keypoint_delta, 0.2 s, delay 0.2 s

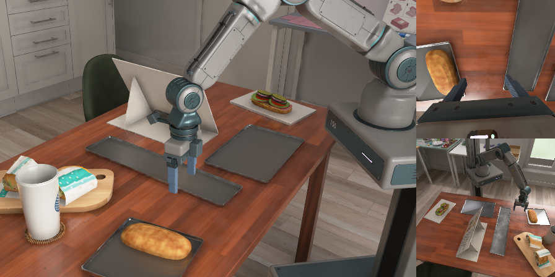R -31 619 996, 1 100 -1, 42 0 91, 88. Base. Camera 717, 2 45 89, 100 -5 0

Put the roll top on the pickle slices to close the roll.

R462509403502499499496500502 B500500500
